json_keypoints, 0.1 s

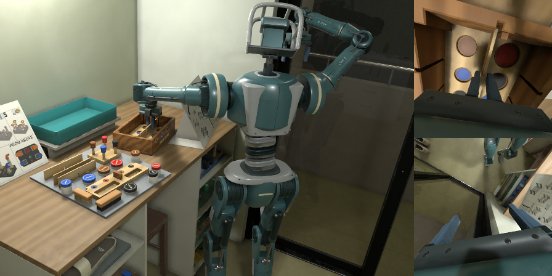R 319 -268 472, 0 0 -100, 0 100 0, 110. L 521 404 49, 0 0 -100, -51 -86 0, 15. Base. Camera -1300 623 869, 87 -26 -43, -25 -97 7
{"right": {"points": [318.6, -267.7, 591.5, 318.7, -332.5, 471.5, 318.7, -202.5, 471.6]}, "left": {"points": [520.5, 403.4, 168.6, 511.8, 388.9, 48.6, 529.5, 418.6, 48.7]}, "base": [0.0, 0.0, 0.000]}

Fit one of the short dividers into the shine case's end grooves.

{"right": {"points": [318.5, -267.6, 591.6, 318.6, -332.5, 471.5, 318.6, -202.5, 471.7]}, "left": {"points": [520.3, 403.9, 176.6, 511.8, 388.9, 56.6, 529.5, 418.6, 56.6]}}
